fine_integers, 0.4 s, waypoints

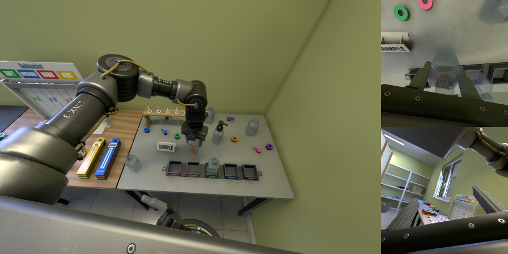R 155 172 265, 14 85 50, 78 -41 47, 110. L 513 54 131, 1 0 -100, -20 -98 0, 54. Base. Head 9 51. Camera 126 12 724, 63 10 -77, 15 -99 0
15482,17167,26465,-7081,-10784,-20560,11000,51305,5353,13112,-31245,3199,-105,5353,0,0,0,1543,8822

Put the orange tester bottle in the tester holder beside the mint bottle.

15492,17188,26460,-7087,-10785,-20560,11000,42659,4307,12772,-31338,-1363,81,5058,2,0,0,1544,8823
